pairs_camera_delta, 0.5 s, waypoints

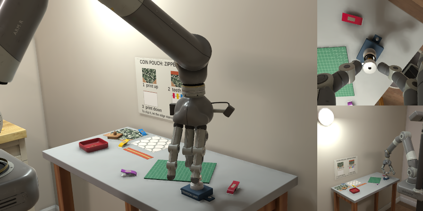R 98 144 1008, 5 97 23, -39 23 -89, 30, tips 0 -28 176, 30 102 174, 0 25 178, -30 102 173. Base. Camera 476, -6 -97 -23

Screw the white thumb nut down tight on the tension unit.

position x=+1 y=-1 z=+0 rotation rx=-3.1 ry=-58.0 rz=-13.5 grip=+3 thumb thumb_x=+0 thumb_y=-1 thumb_z=+0 index index_x=+0 index_y=+19 index_z=-14 middle middle_x=+0 middle_y=+2 middle_z=+0 ring ring_x=+0 ring_y=+21 ring_z=-14 | base forward=+0 left=+0 turn_left=+0.0
